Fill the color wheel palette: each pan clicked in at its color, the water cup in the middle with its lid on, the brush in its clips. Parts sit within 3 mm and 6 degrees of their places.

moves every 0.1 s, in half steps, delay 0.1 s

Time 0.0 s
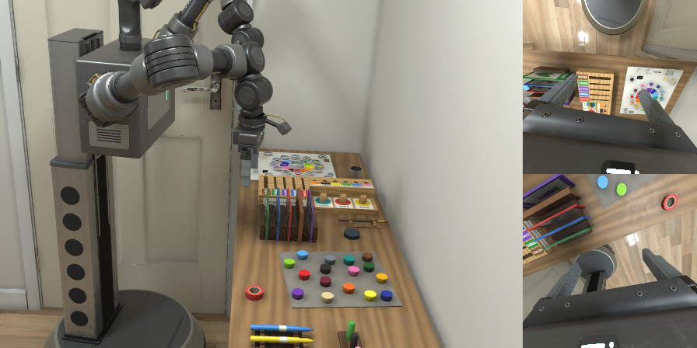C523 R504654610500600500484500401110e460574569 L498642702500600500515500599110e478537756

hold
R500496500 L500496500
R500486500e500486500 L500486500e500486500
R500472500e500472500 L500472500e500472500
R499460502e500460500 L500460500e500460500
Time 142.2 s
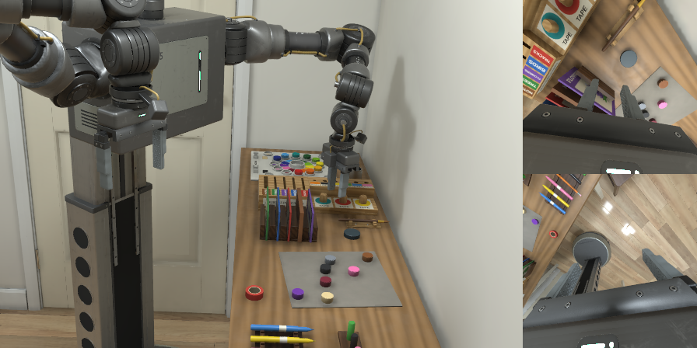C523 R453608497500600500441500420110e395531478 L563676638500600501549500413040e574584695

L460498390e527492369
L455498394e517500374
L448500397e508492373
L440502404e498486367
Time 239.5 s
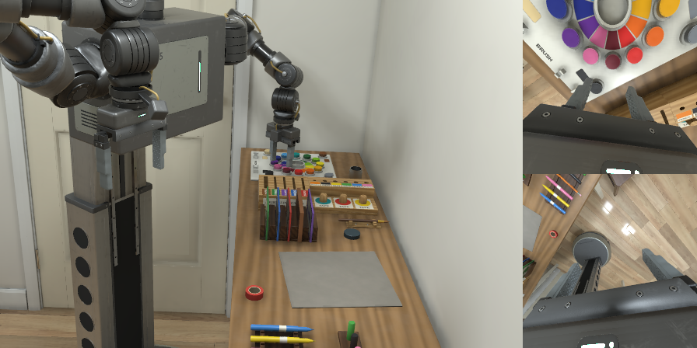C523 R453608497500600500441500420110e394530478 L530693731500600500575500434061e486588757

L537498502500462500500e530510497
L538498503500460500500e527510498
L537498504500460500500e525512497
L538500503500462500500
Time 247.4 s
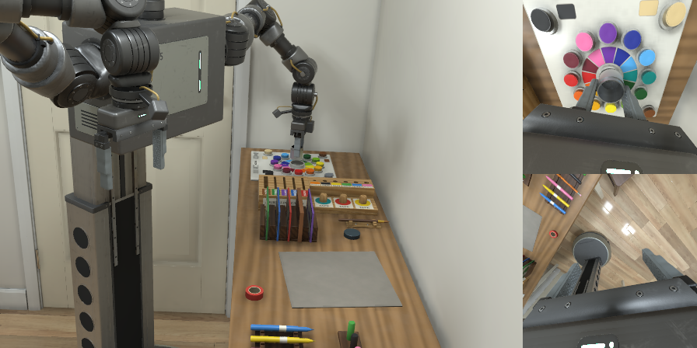C523 R453608497500600500441500420110e394530478 L545693756500600500526500597042e503578756

hold
L507502497
L510504495
L509508496
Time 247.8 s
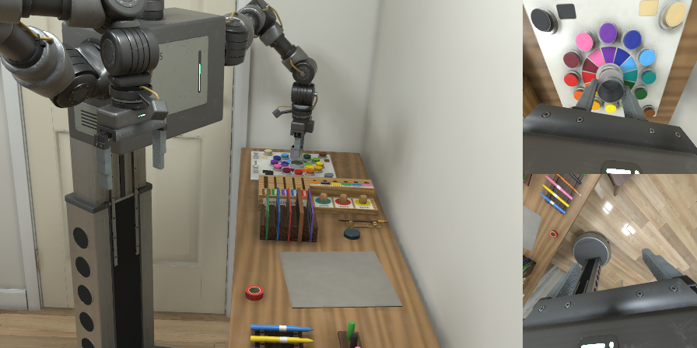C523 R453608497500600500441500420110e394530478 L546693755500600500526500597042e503578755

L503512499
L499516502
L500518500
L500518500
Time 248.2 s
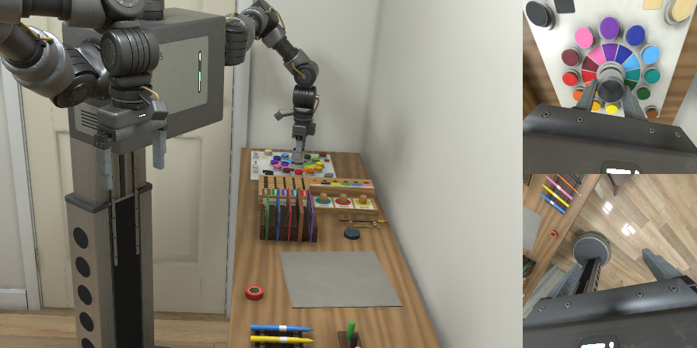C523 R453608497500600500441500420110e394530478 L547696755500600500525500597042e505580755

L500518500
L500516500
L500514500
L500510500
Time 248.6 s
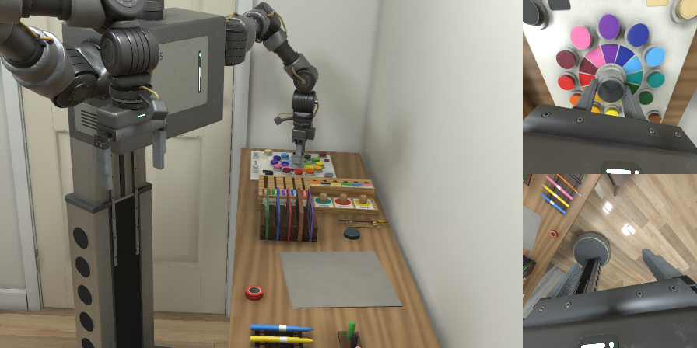C523 R453608497500600500441500420110e394530478 L547700755500600500526500597042e507582755

hold
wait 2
L500504500500500500513
hold
hold
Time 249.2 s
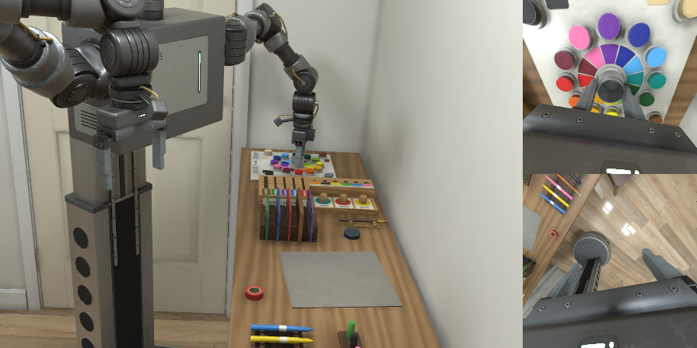C523 R453608497500600500441500420110e394530478 L547700755500600500526500597042e508582754

hold
hold
hold
L498498499
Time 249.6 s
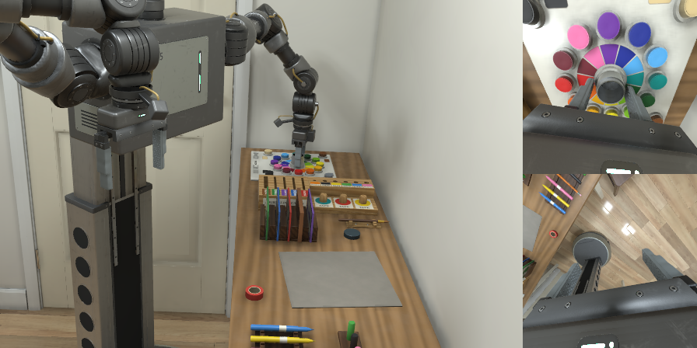C523 R453608497500600500441500420110e394531478 L547701755500600500526500597055e508583754

L498486499
L501468498500500500507
L502444489500504500500
L504428474500510500500e471464505
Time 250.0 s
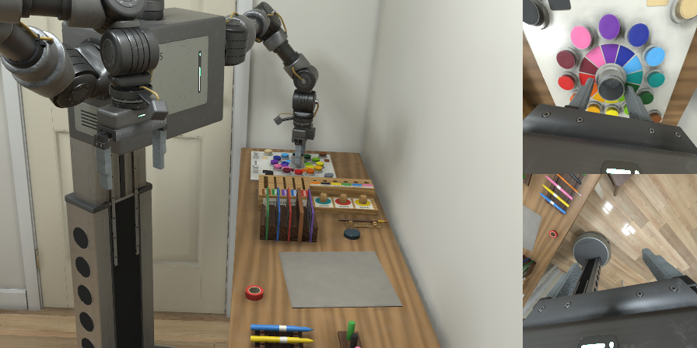C523 R453608497500600500441500420110e394530478 L547698755500600500526500597061e507581755

L514440440500516500500
L524468409500520500500
L531490390500522500500
L532498388499524502500
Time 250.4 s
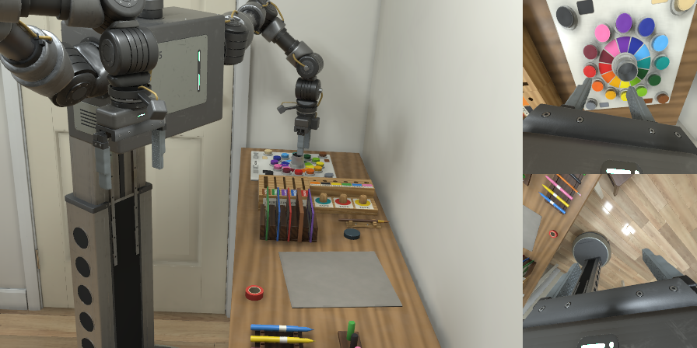C523 R453608497500600500441500420110e395530478 L549686744500600500535500594062e505575755

L529502389499524502500
L529500389500522500500e574522475
L527500388500522500500e577524470
L529498389500522500500
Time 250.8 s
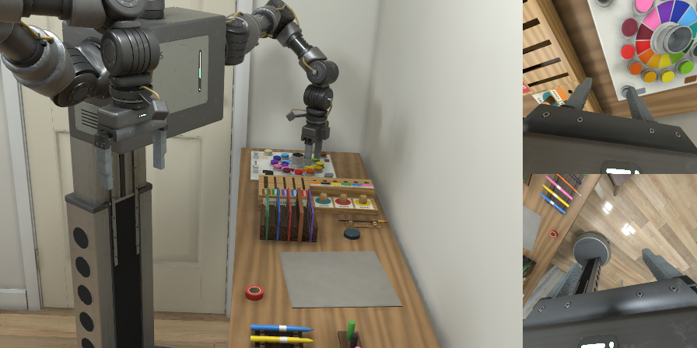C523 R453608497500600500441500420110e395530478 L555686720500600500550500586062e519578751

L529500389500522500500
L530502391500522500500
L529500389499522502500
L528500390499522502500
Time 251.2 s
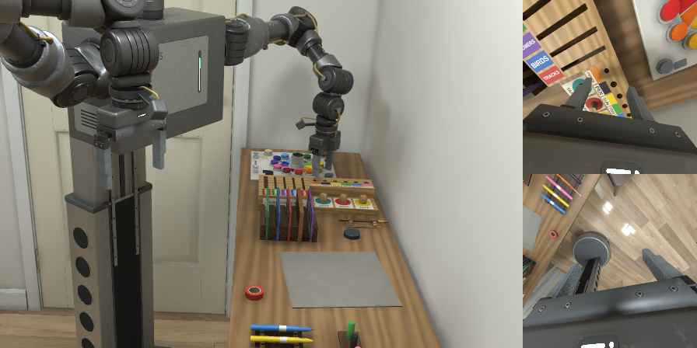C523 R453608497500600500441500420110e394530478 L561686697500600501564499577062e538582741

L528500390498522499500
L527500388500522500500
L527498388500522500500e581514407
L528500390500522500500e574508404
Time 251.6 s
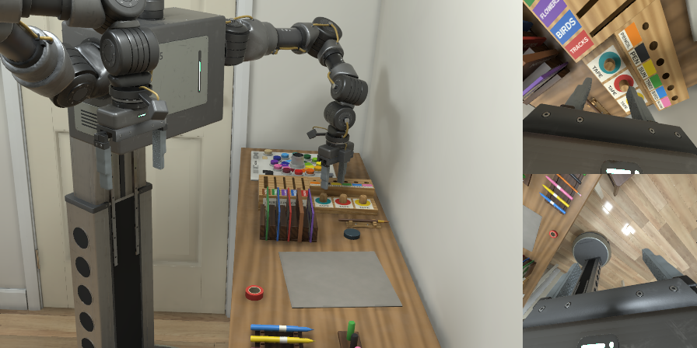C523 R453608497500600500441500420110e394530478 L567686674500600500575500566062e556587725

L530500391500522500500
L528502390500522500500
L529508393500522500500
L525520403500520500500
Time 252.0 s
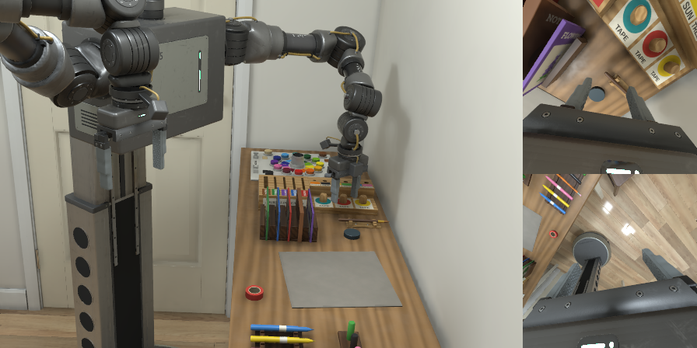C523 R453608497500600500441500420110e395530478 L573687650500600500585500553062e570589704

L517540435498514499500
L508554468498510499500
L501546494
L500530500
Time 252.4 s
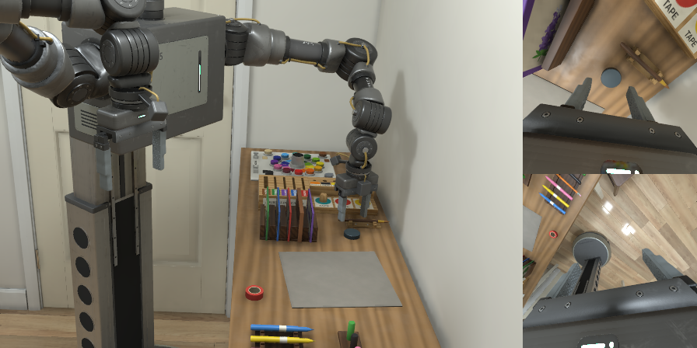C523 R453608496500600500441500420110e394530478 L576694635500600500590500543062e575595688

L499516502
L499508502
L500504500
hold
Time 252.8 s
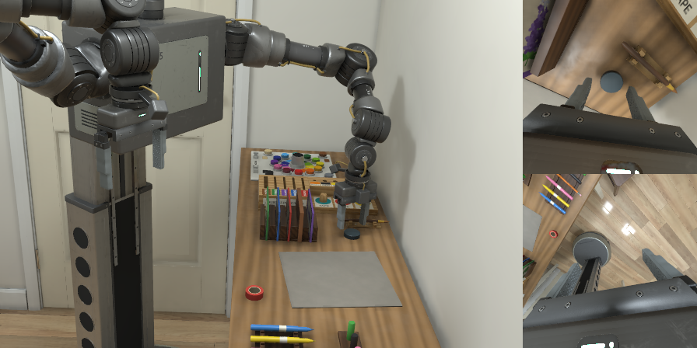C523 R453608497500600500441500420110e394530478 L576699635500600500591500542062e575597687

hold
hold
L503512502e501500498
L506524501e501504494
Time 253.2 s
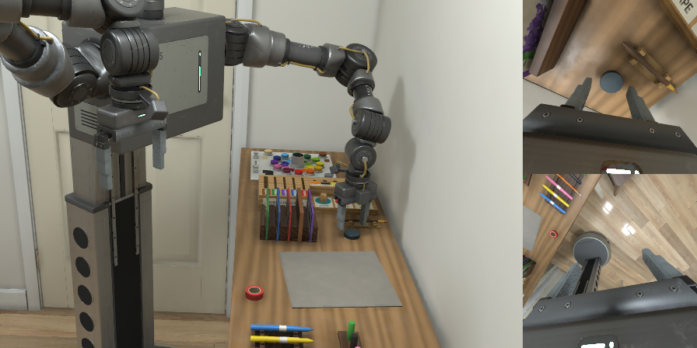C523 R453608497500600500441500420110e394530478 L576699635500600500591500543062e575597687

L506528501
L502526501
L500520500
L500512500
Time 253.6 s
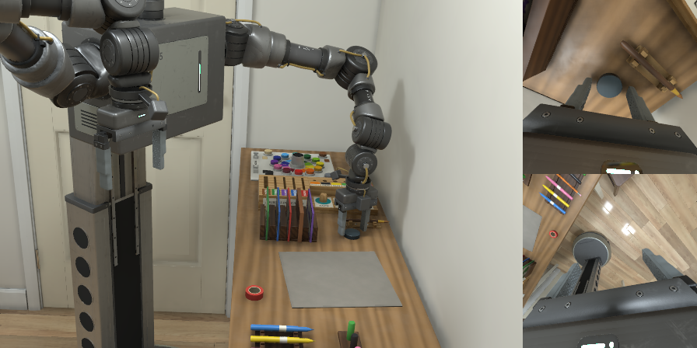C523 R453608497500600500441500420110e394530478 L577704636500600500590500543062e575599686

hold
hold
L500500500500500500460
L500500500500500500460
L500500500500500500460
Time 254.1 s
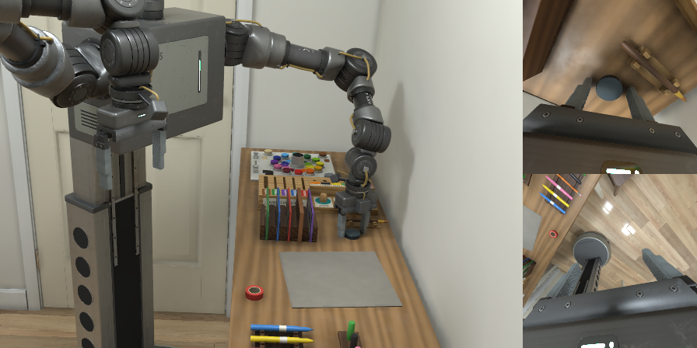C523 R453608497500600500441500420110e394530478 L577706636500600500591500542062e575600685

L500498500500500500460
L500498500500500500460
L500500500500500500490
L500500500500500500490
L500500500500500500490
hold
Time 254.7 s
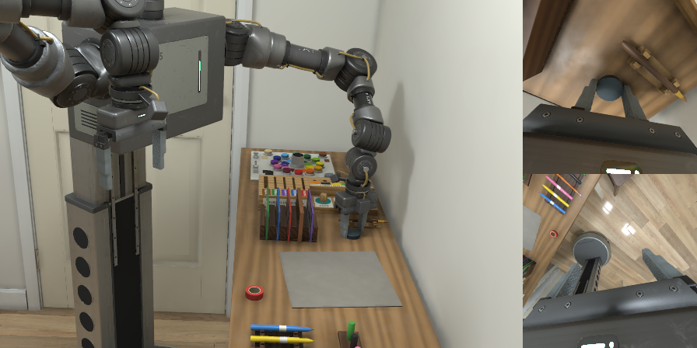C523 R453608497500600500441500420110e394530478 L577706636500600500591500542044e575600685

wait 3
L500486500
L499468502
L497440505
L493422515
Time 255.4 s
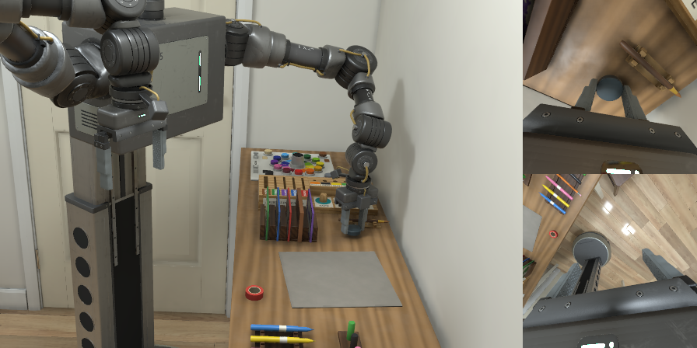C523 R453608497500600500441500420110e394530478 L577701636500600500591500542044e575599686

L486424545
L478442578
L472464598
L471478607
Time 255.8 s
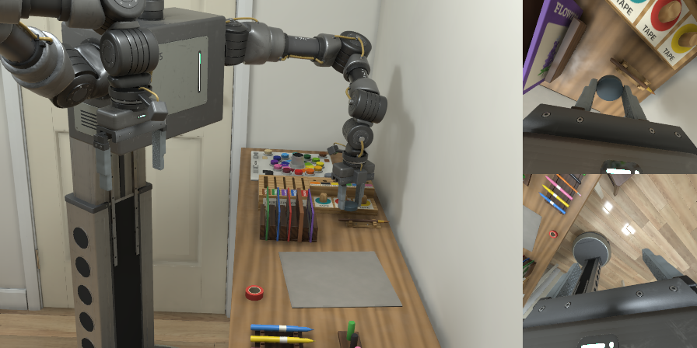C523 R453608496500600500441500420110e394530478 L574687647501600500591500542044e572591698

L470490609
L468494608
L468498608
L468498608
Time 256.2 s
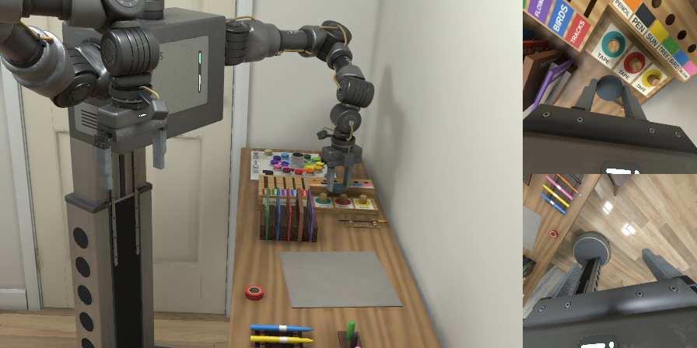C523 R453608497500600500441500420110e394530478 L568685670500600500591500542044e560587720

L467500609
L469500610
Re498500499 L470500609e408482568
L471500607e405484561
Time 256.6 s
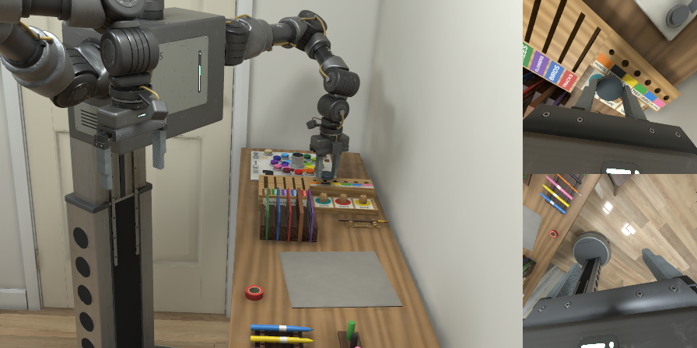C523 R453608497500600500441500420110e394530478 L562685693500600500591500542044e543583738

L470500606e406484552
L468500608e412482544
L468500608e414482536
L468500608e418482529
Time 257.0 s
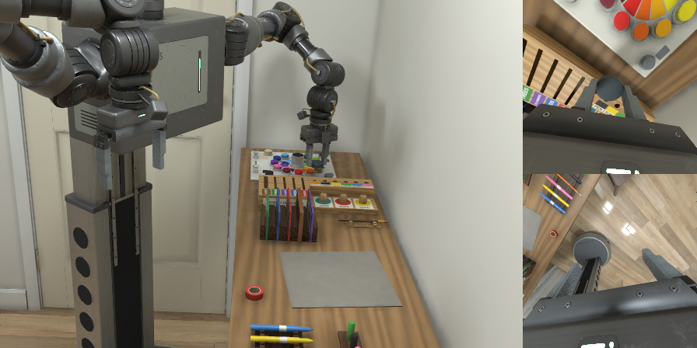C523 R453608497500600500441500420110e394530478 L555685718500600500591500542044e519579751

L470500609e424482524
L470498609e433484517
L471498604e446486511
L470500601e458488507
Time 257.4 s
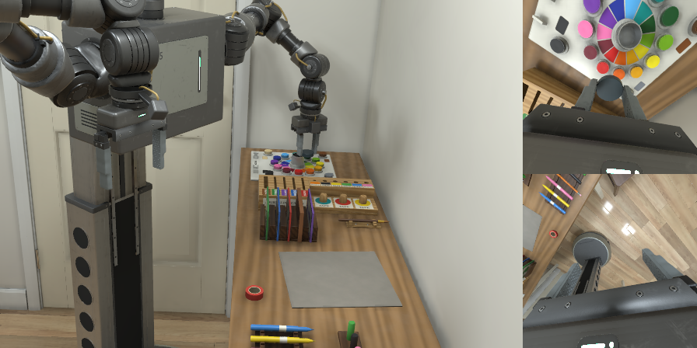C523 R453608497500600500441500420110e394530478 L550685738500600500591500542044e507576755

L477504587e472492504
L481508568e479498503
L489512540
L496516518
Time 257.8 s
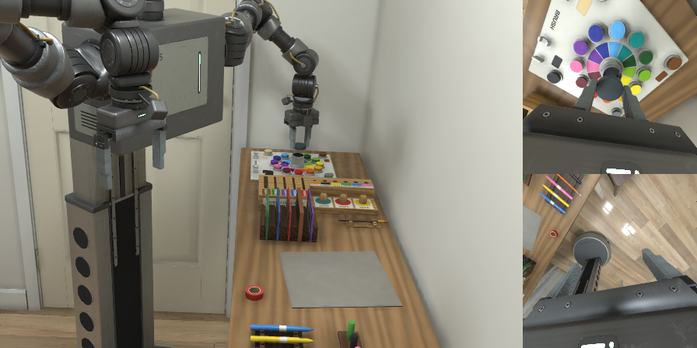C523 R453608497500600500441500420110e394531478 L545686755500600500591500542044e500574756

L500514504
L500506500
hold
hold
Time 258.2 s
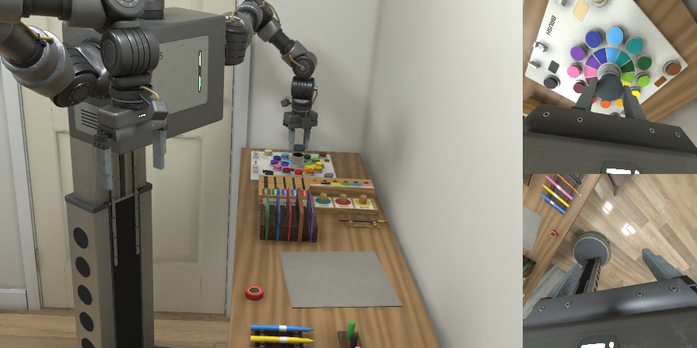C523 R453608497500600500441500420110e394530478 L545688756500600500591500542044e500575756

L501508498
L501516498
L501520498
L498518499
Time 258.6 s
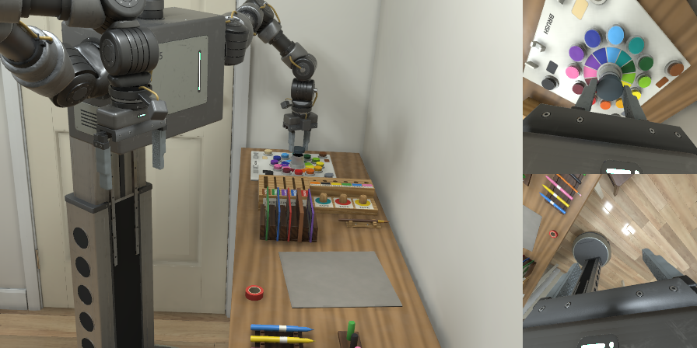C523 R453608497500600500441500420110e394530478 L545690756500600500591500542044e501576756

L500516500
L500512500
L500510500
L498508499
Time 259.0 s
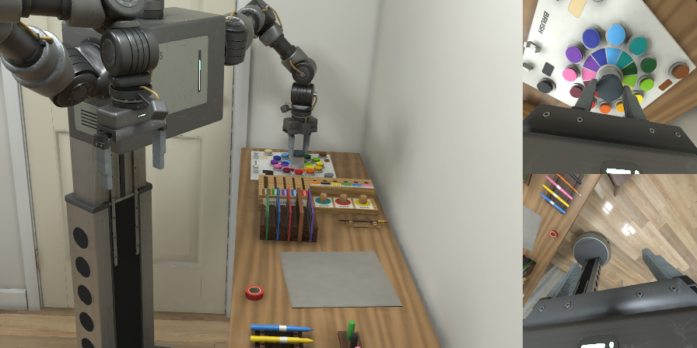C523 R453608497500600500441500420110e394530478 L545694756500600500591500542044e503579756

L500506500
hold
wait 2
L500498500500502500511
hold
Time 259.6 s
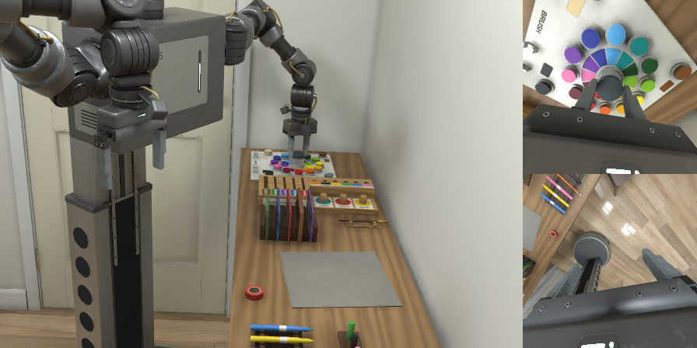C523 R453608497500600500441500420110e394530478 L545695756500600500591500542044e503579756

L500500500500500500500
hold
L500496500
L500486500
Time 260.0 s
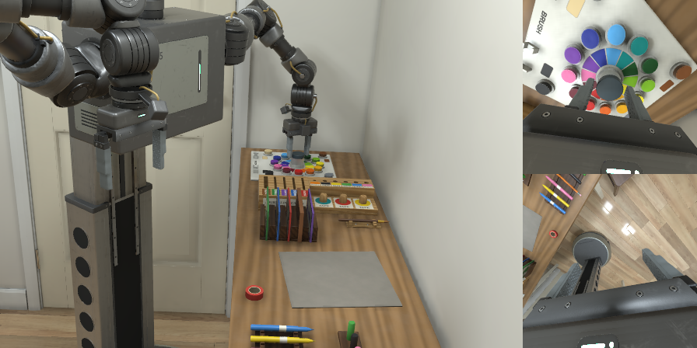C523 R453608497500600500441500420110e395530478 L545695756500600500591500542055e503579756

L498482499
L499482497
L501486498
hold
